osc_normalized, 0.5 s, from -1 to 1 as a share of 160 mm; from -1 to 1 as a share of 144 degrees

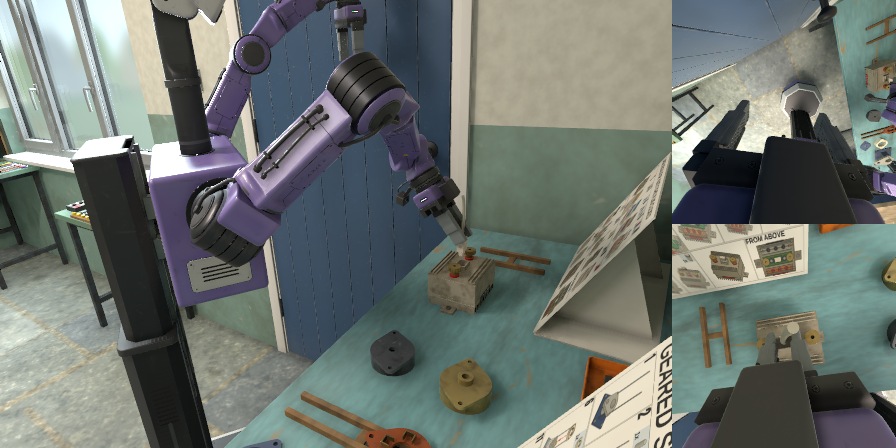R 540 -185 144, 33 -47 -82, -82 -57 -1, 22. L 509 300 503, 0 0 -100, 0 -100 0, 94. Base. Camera 25 -925 543, 29 88 -37, 94 -34 -8

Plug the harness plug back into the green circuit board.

[-0.004, -0.004, -0.096, 0.000, 0.000, 0.000, 1.00, 0.000, 0.000, 0.000, 0.000, 0.000, 0.000, -1.00, 0.000, 0.000, 0.000]
